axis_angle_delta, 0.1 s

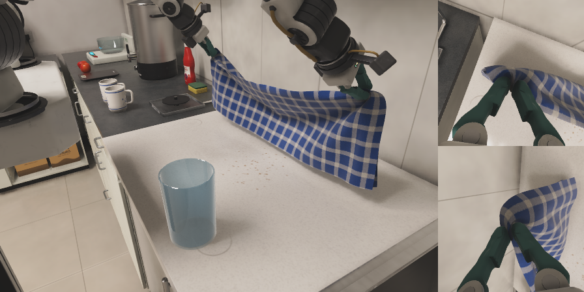R 644 -341 246, 72 -6 -70, -68 -29 -67, 3. L 602 191 245, 62 5 -78, 9 -100 0, 3. Camera 148 -701 430, 41 79 -47, 87 -48 -5

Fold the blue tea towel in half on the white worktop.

right position: 0.0 0.0 0.0; gripper: 0.6
left position: 0.0 0.0 0.0; gripper: 0.5
